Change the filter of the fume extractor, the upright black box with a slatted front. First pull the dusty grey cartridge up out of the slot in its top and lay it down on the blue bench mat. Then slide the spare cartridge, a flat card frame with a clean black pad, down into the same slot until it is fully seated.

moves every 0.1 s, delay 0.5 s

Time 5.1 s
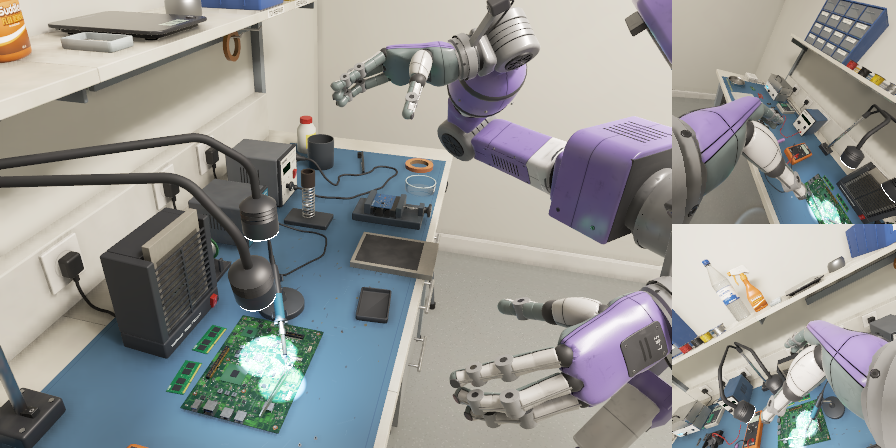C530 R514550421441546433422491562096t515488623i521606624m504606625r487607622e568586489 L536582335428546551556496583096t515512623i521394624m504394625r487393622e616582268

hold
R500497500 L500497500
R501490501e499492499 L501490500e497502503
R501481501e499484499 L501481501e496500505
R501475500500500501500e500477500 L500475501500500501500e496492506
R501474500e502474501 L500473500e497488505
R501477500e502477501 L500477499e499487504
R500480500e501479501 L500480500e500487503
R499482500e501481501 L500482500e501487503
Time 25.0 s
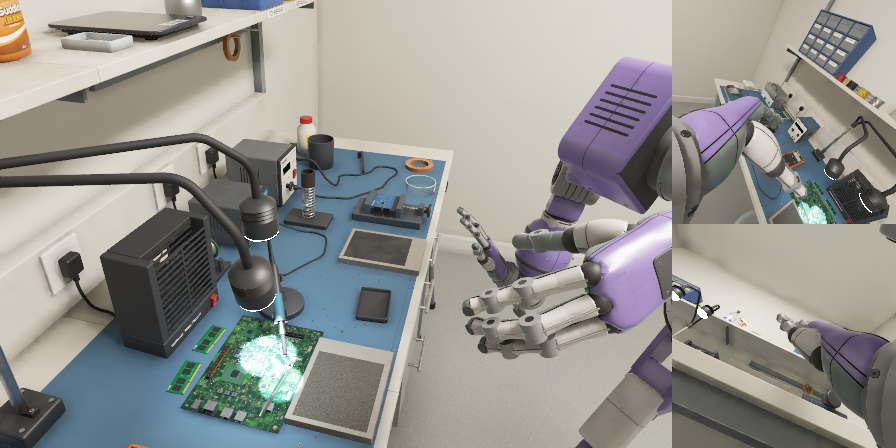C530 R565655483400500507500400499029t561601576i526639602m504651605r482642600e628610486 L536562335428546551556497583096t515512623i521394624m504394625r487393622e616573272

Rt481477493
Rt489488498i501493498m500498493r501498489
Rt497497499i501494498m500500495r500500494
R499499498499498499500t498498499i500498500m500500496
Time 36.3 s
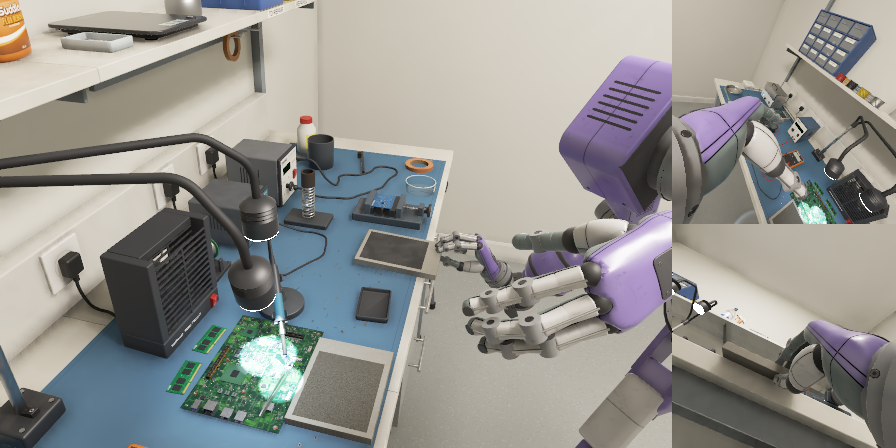C530 R561655484400500510500400500009t515535624i524559625m506559625r490540564e646622465 L536562335428546551556496583096t515512623i521394624m504394625r487393622e616573272

R500491500
hold
Rr500501498
hold
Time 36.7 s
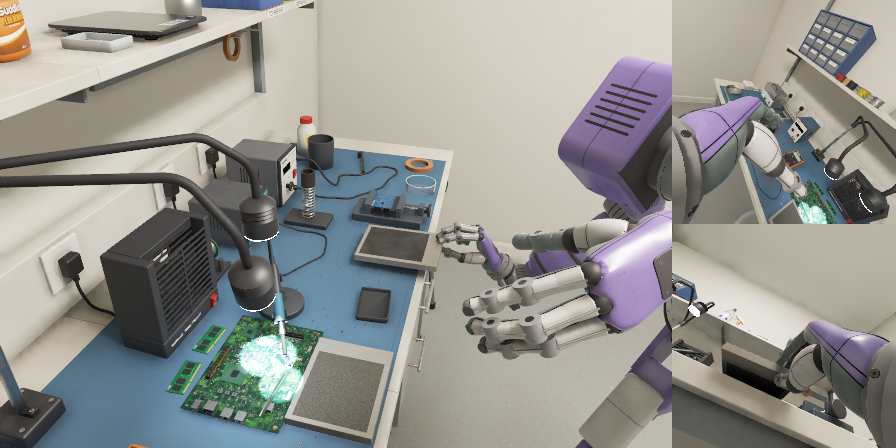C530 R561649484400500510500400500009t515535624i523559625m506559625r490541560e650618466 L536562335428546551556497583096t515512623i521394624m504394625r487393622e616573272

R499499500
R490493497503500498500
R479487495505501495500
R468479492508501493500
R460474490510501491500
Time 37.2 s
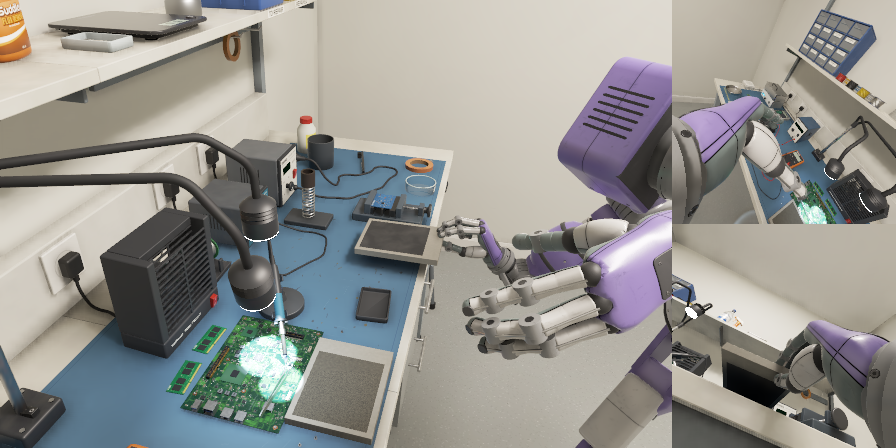C530 R561646484400500510500400500009t515535624i523559625m506559625r490542557e652615468 L536562335428546551556496583096t515512623i521394624m504394625r487393622e616573272

R455470489511501489500
R454469489511502488500
R453467489510503488500
R454467490509503487500
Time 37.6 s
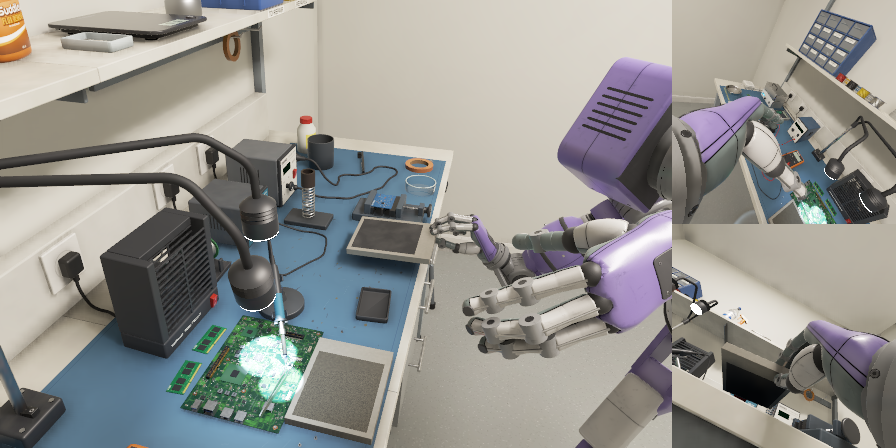C530 R555642482401504511496400496009t515535624i523559625m506559625r490542556e652613470 L536562335428546551556497583096t515512623i521394624m504394625r487393622e616573272

R455465491508503486500
R457464492506504486500
R460464492504503487500
R462462491503502487500
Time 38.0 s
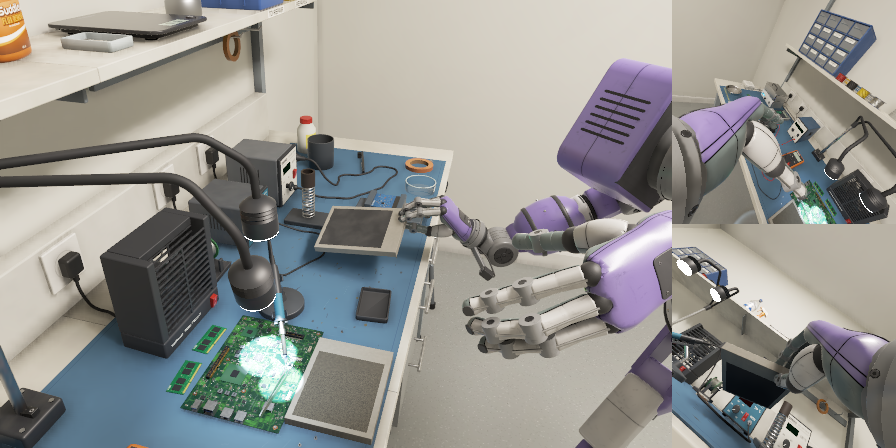C530 R537630478403518515480404481009t515535624i523559625m506559625r490542556e652609474 L536562336428546551556497583096t515512623i521394624m504394625r487393622e616573272

R464462491500502486500e438554460
R463460492497503485500e421538474
R462458491493505484500e409518490
R462458486490506483500
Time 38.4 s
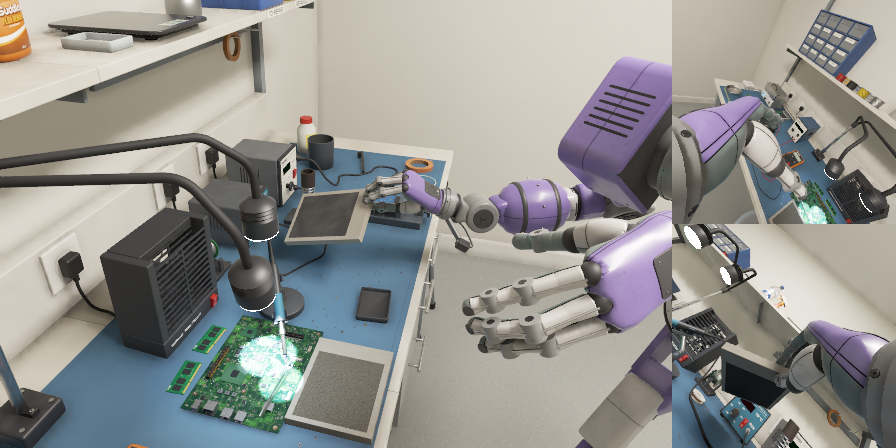C530 R518617475409534522461412473009t515535624i523559625m506559625r490542556e647614474 L536562336428546551556497583096t515512623i521394624m504394625r487393622e616573272

R463461480488506483500
R463462474486507482500
R464467470484507482500
R465469467483507482500t502515495i499491497m500492496r500501499
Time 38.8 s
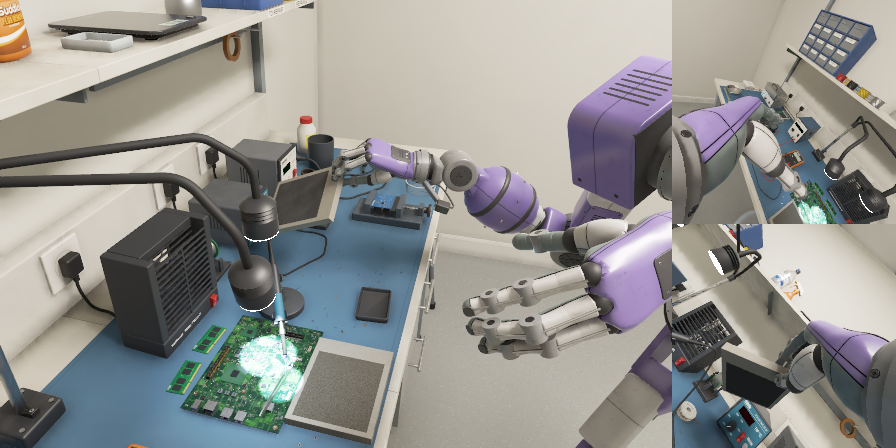C530 R503602471418553523443422475009t515535624i523559625m506559625r490542556e623633461 L536562335428546551556497583096t515512623i521394624m504394625r487393622e616573272

R465474465483507482500
R464477464484507483500
R463480464485507485500
R461481464485507487500e455458465
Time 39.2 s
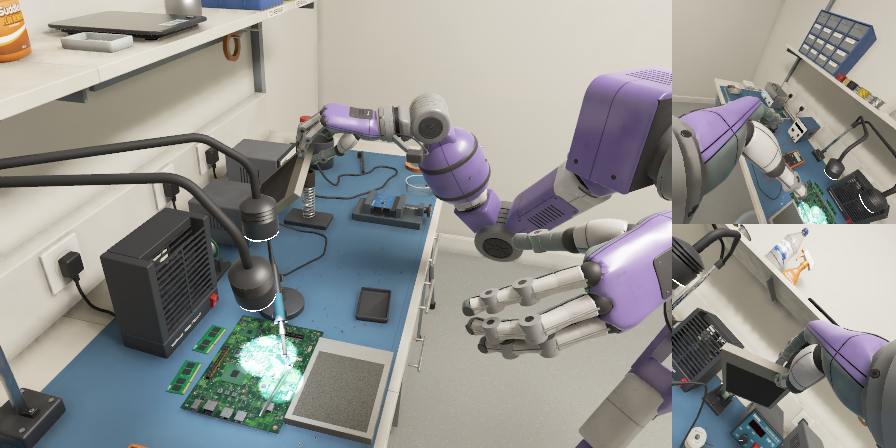C530 R488587461436575518423436494009t515535624i523559625m506559625r490542556e584628462 L536562336428546551556497583096t515512623i521394624m504394625r487393622e616573272

R459484465486506490500
R458486466488505493500
R462488471491505495500
R469492477494504497500
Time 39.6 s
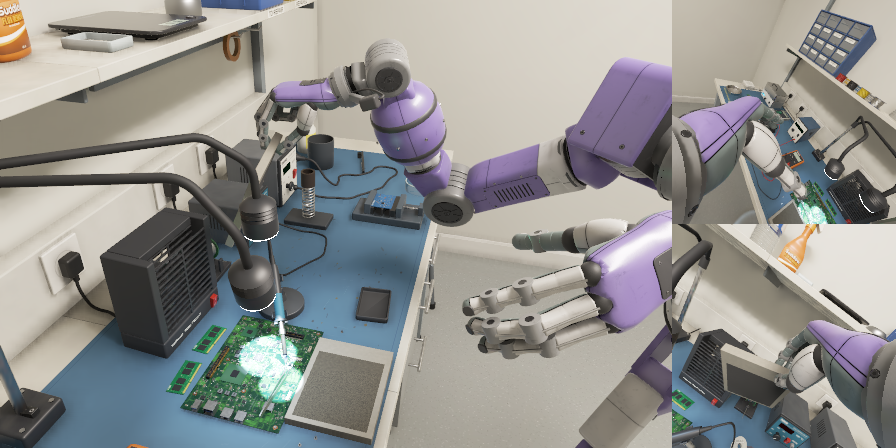C530 R474577447459591504410459516009t515535624i524558625m507559625r490543555e556607460 L536562336428546551556497583096t515512623i521394624m504394625r487393622e616573272

R480496485496502499500
hold
hold
R499501498
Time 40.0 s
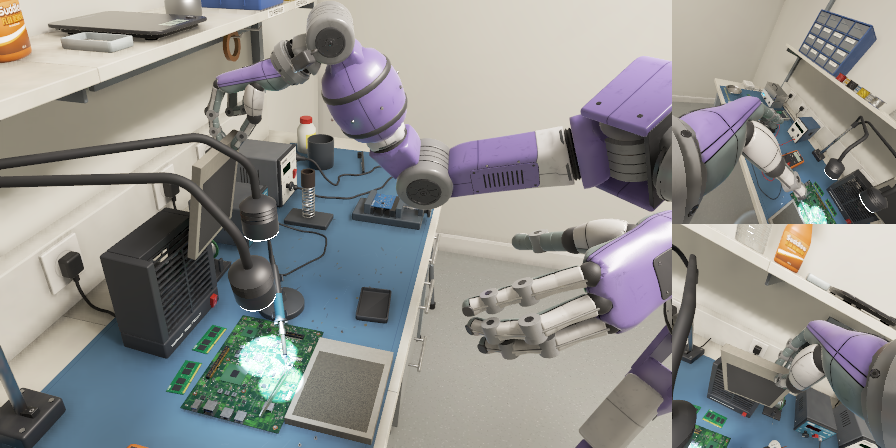C530 R458570433472596490408477532009t515535624i524558625m507559625r490543555e540590446 L536562335428546551556497583096t515512623i521394624m504394625r487393622e616573272

hold
hold
R496501501
R490501503499500499500
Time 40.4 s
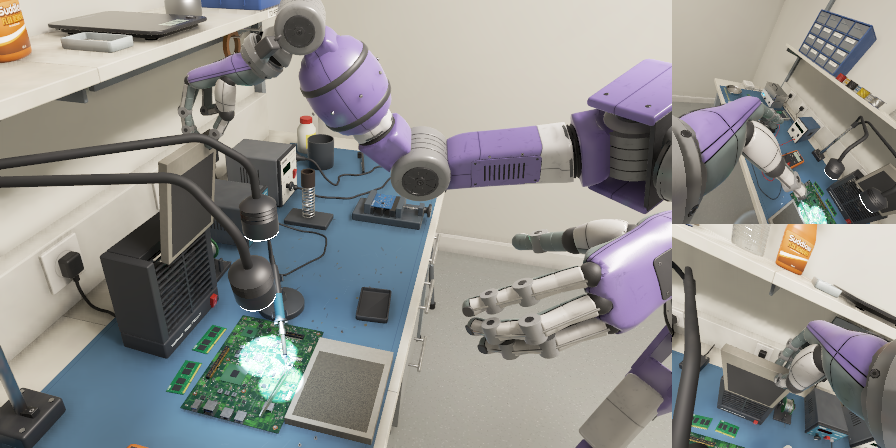C530 R451568429474596487409480536009t515535624i524558625m507559625r490543555e536582438 L536562335428546551556497583096t515512623i521394624m504394625r487393622e616573272

R485502505498500499500
R484502505498500499500
R486505504498500498500
R489509503498501497500
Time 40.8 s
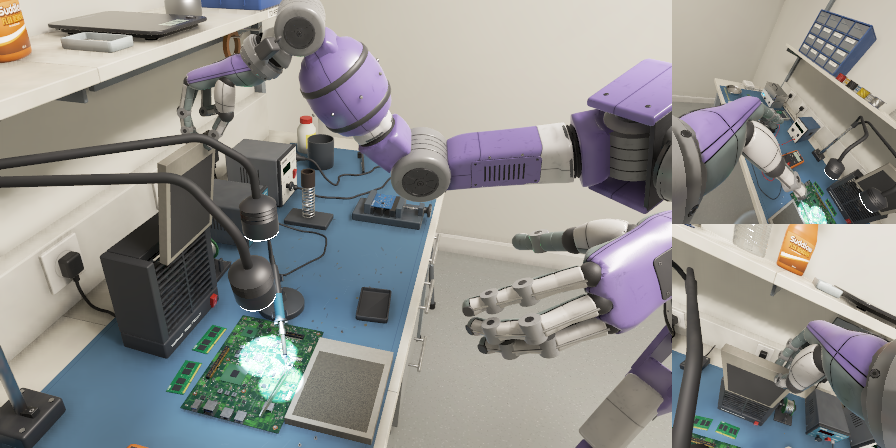C530 R451568428474596487409480536009t515535624i524558625m507559625r490543555e536582438 L536562335428546551556496583096t515512623i521394624m504394625r487393622e616573272

R490513503499501497500
R491513503499500497500
R492516503499500496500
R492520503498500495500
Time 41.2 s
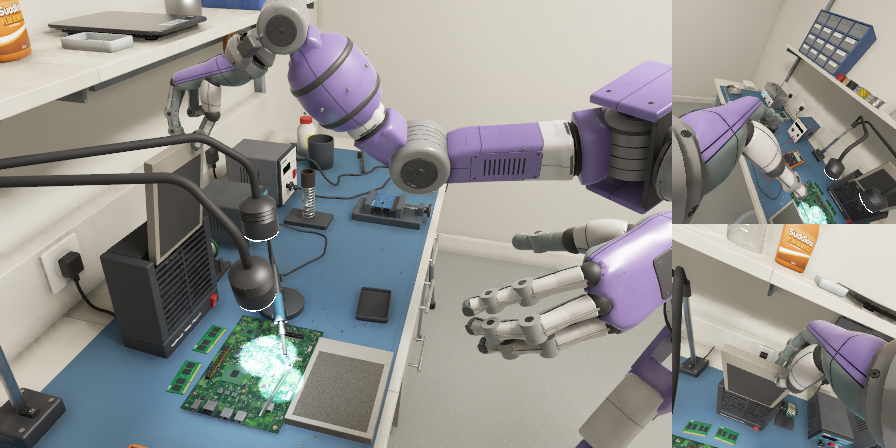C530 R445569430476596484408483536009t515535624i524558625m507559625r490543555e535578437 L536562335428546551556497583096t515512623i521394624m504394625r487393622e616573272

R491522503498500495500
R491525504498500495500
R493527503499500496500
R496530501499500498500
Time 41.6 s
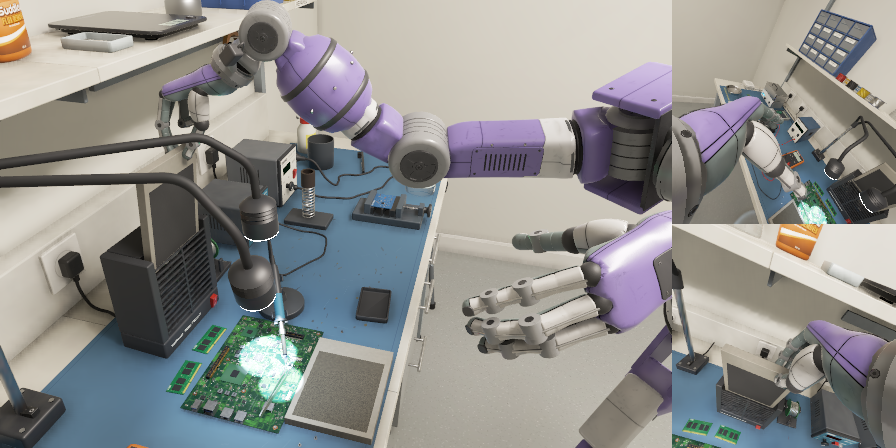C530 R441574431481597482408489537009t515535624i524558625m507559625r490543555e534575435 L536562335428546551556497583096t515512623i521394624m504394625r487393622e616573272

R499532500
R500532501
R500528501
R500521500
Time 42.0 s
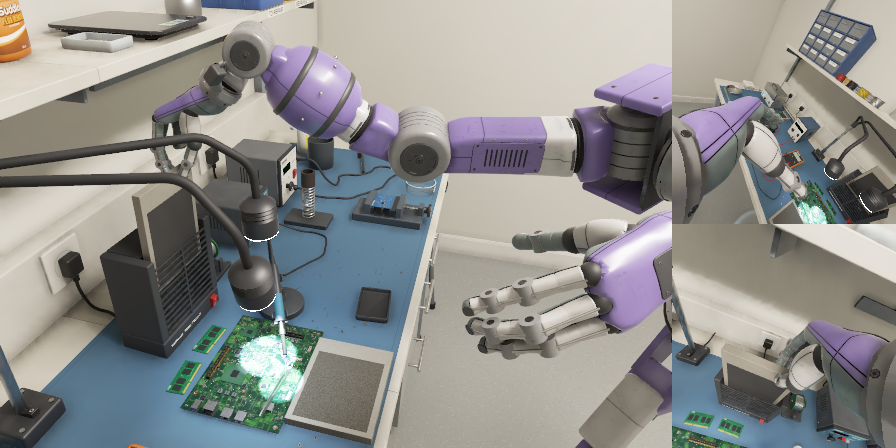C530 R438584432489597480407497537009t515535624i524558625m507559625r490543555e533572434 L536562335428546551556497583096t515512623i521394624m504394625r487393622e616573272

R500516500
R500512500
R500509500
R500508500t503516495
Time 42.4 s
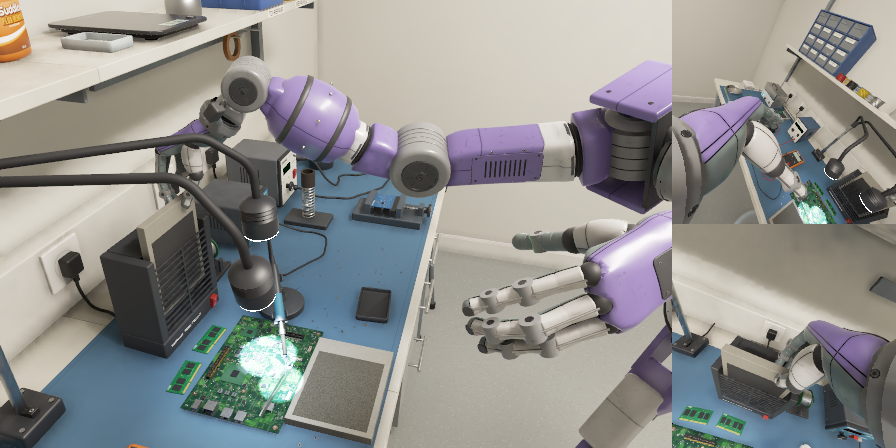C530 R438597433490597479407498537009t515535624i524558625m507559625r490543555e534579435 L536562335428546551556496583096t515512623i521394624m504394625r487393622e616573272

R500506500
R500504499500500499500
R500503499
hold
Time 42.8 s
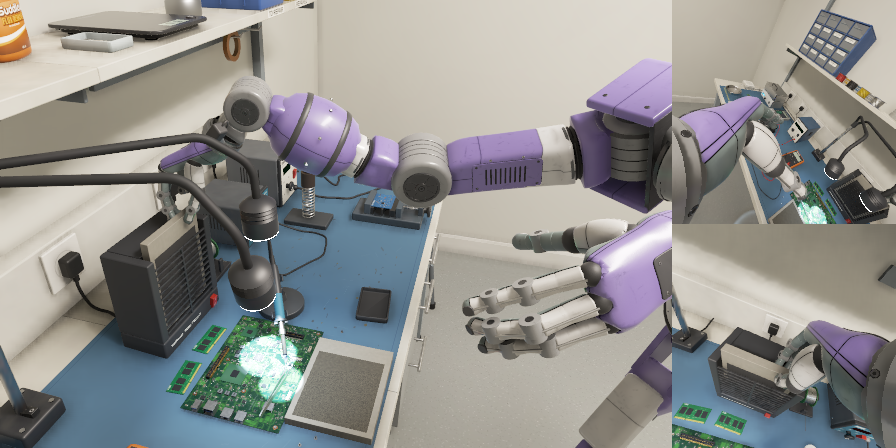C530 R438604433489597479407498537009t515535624i524558625m507559625r490543555e536584436 L536562335428546551556497583096t515512623i521394624m504394625r487393622e616573272

R499500500500500500500
hold
hold
hold
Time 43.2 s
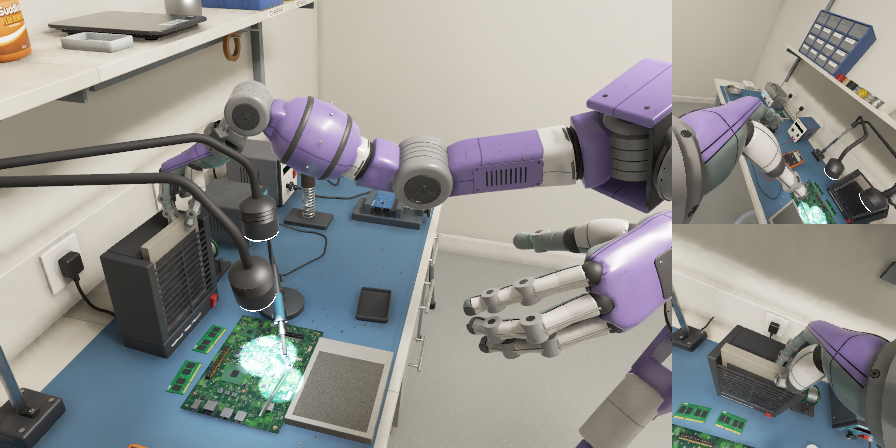C530 R438605433490597479407498537009t515535624i524558625m507559625r490543555e536585436 L536562336428546551556497583096t515512623i521394624m504394625r487393622e616573272

hold
R500501500t501508498i499496499m499496499
Rt500501500i500499500m500499500
Rt500499500i500501500m500501500
Rt500499500i500502500m500502500
Rt500498500i500502500m500502500
Rt500498500i500503500m500503500
Rt500495500i500505500m500505500r500498504
Rm500504500r500497506
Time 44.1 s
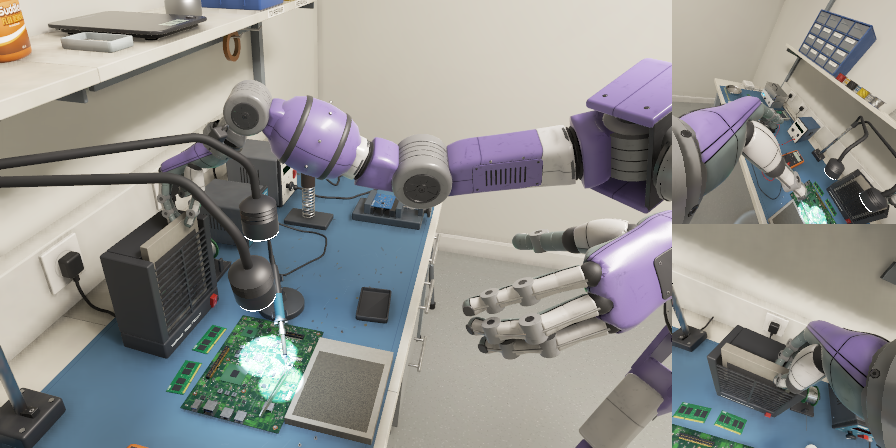C530 R437605433490597479407498537011t515534625i524559626m506560625r490543555e536584436 L536562335428546551556497583096t515512623i521394624m504394625r487393622e616573272

Rr500497507
Rt500499500r500499506
R501495501t500496500i500504500m500504500r500500504
R502486503t500491500i500510500m500509500r500500503
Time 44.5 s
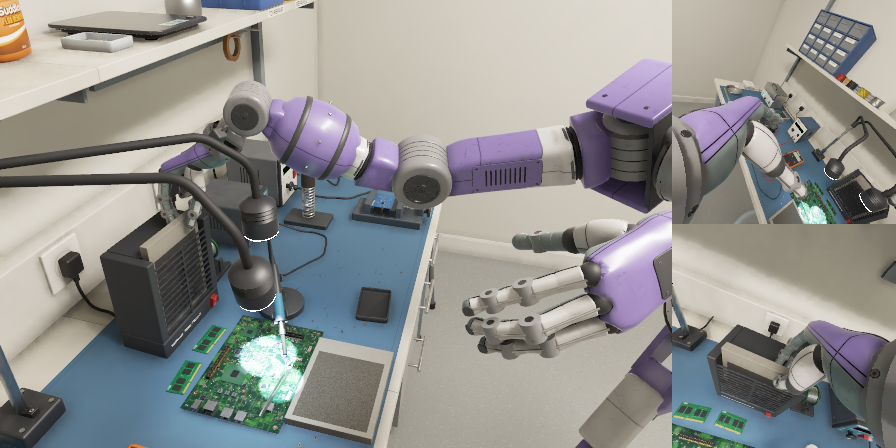C530 R437605433490597479407498537016t515531625i524562626m506563625r490543555e536584436 L536562335428546551556496583096t515512623i521394624m504394625r487393622e616573272

R506477506t500491500m500509500
R512472509
R521473512
R530475514
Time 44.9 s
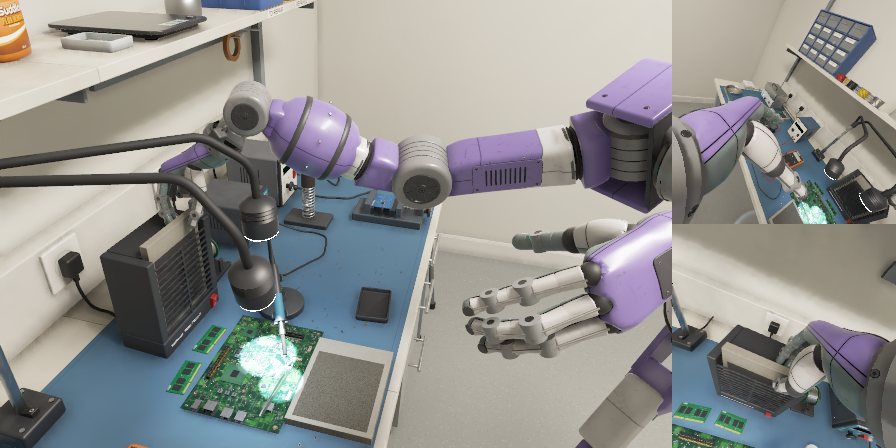C530 R437605433490597479407498537023t515528625i524566626m506566625r490540564e536584436 L536562335428546551556497583096t515512623i521394624m504394625r487393622e616573272

R533478514
R529482512
R520488508
R509495504
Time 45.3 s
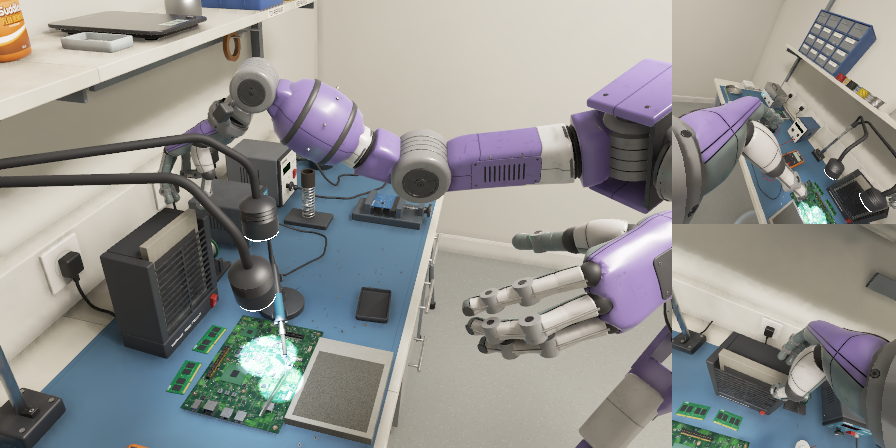C530 R441595436489597479407498537041t515519625i524575626m506575625r490540566e536583438 L536562335428546551556497583096t515512623i521394624m504394625r487393622e616573272

hold
hold
hold
hold
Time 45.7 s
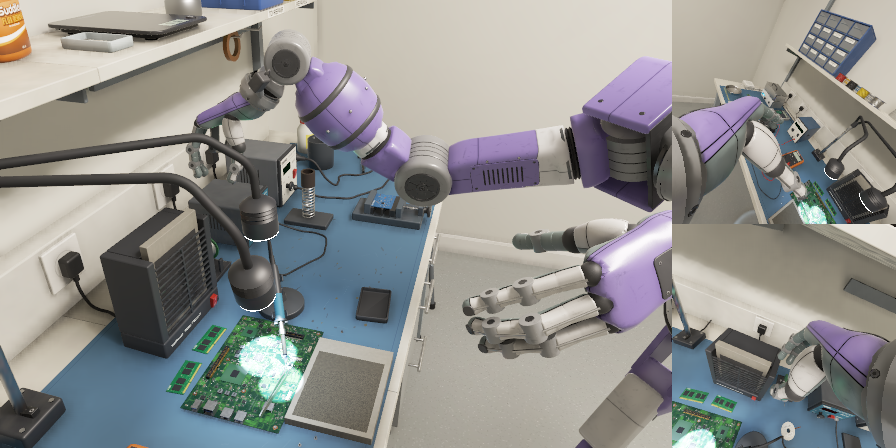C530 R453587441489597479407497537042t515518625i524576626m506575625r490540566e539588444 L536562336428546551556497583096t515512623i521394624m504394625r487393622e616573272

hold
R500500499
hold
hold
R499500500
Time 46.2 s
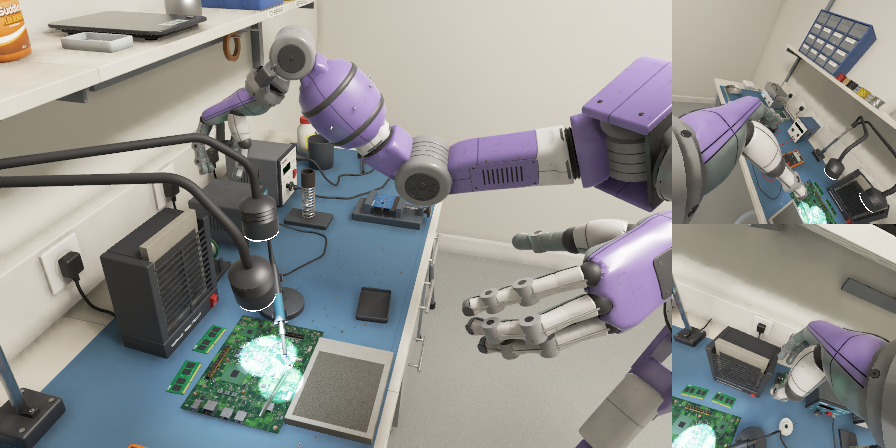C530 R454586442490597479407498537042t515518625i524576626m506575625r490540566e539588446 L536562335428546551556497583096t515512623i521394624m504394625r487393622e616573272

hold
R500500500
hold
hold
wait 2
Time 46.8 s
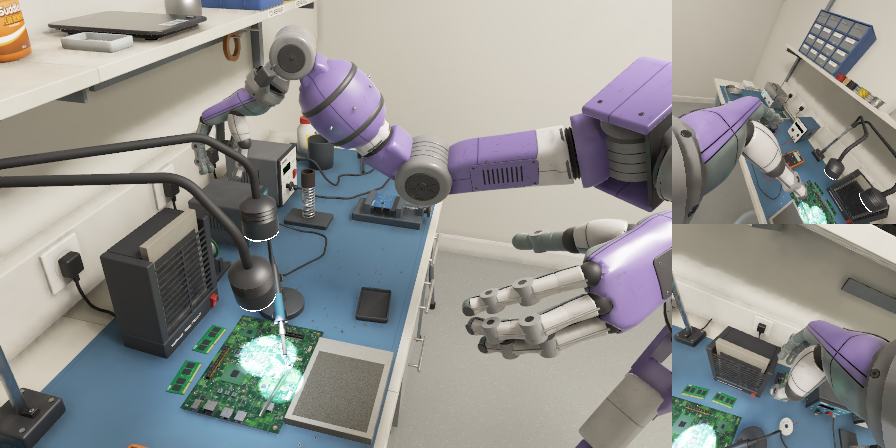C530 R454586441490597479407498537042t515518625i524576626m506575625r490540566e539588445 L536562335428546551556497583096t515512623i521394624m504394625r487393622e616573272

hold
hold
hold
hold
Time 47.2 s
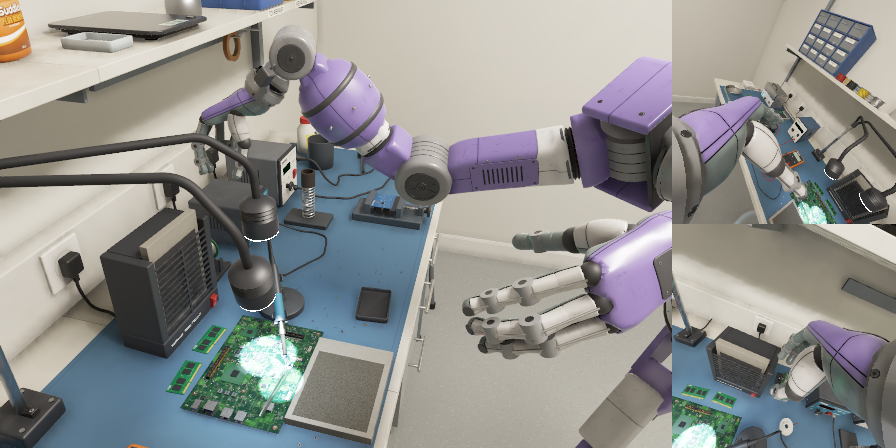C530 R454586441490597479407498537042t515518625i524576626m506575625r490540566e539588445 L536562335428546551556497583096t515512623i521394624m504394625r487393622e616573272

hold
hold
hold
hold
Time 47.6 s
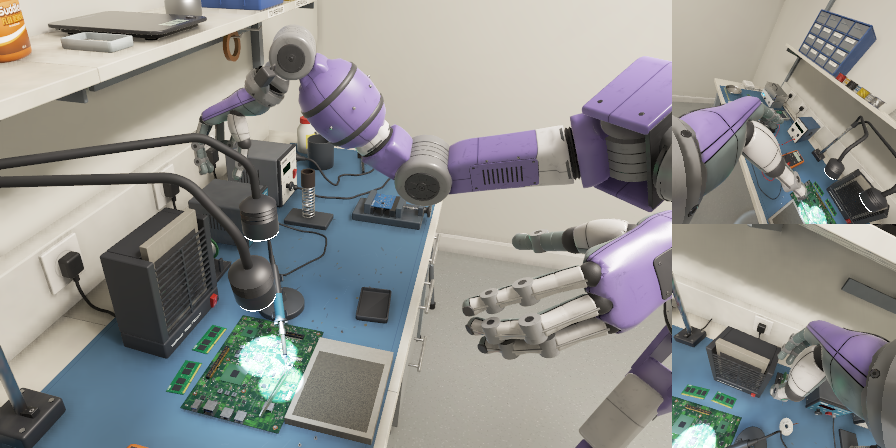C530 R454586441490597479407498537042t515518625i524576626m506575625r490540566e539588445 L536562335428546551556497583096t515512623i521394624m504394625r487393622e616573272

done
